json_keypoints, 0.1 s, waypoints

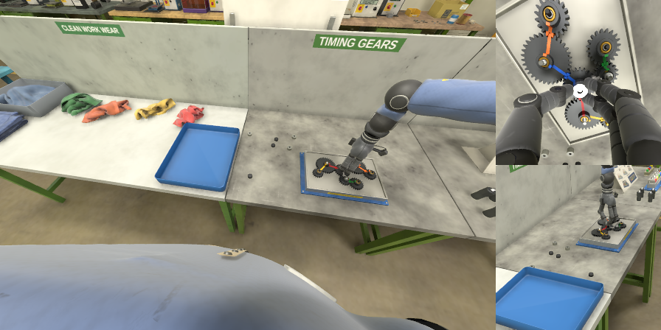R 716 -252 74, 0 0 -100, -97 25 0, 14, tips 0 -19 175, 15 18 177, -15 17 177. Base. Camera 125 20 712, 55 21 -81, 35 -93 -1
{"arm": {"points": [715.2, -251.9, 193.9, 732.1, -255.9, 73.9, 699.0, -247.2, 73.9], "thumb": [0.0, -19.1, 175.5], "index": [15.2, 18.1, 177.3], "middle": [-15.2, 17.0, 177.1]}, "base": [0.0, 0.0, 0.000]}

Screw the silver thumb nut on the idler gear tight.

{"arm": {"points": [715.3, -252.6, 194.4, 724.1, -259.2, 74.5, 707.4, -246.2, 74.4], "thumb": [0.0, 9.0, 161.4], "index": [15.2, -3.8, 168.3], "middle": [-15.2, -4.4, 167.7]}, "base": [-0.1, -0.1, -0.001]}
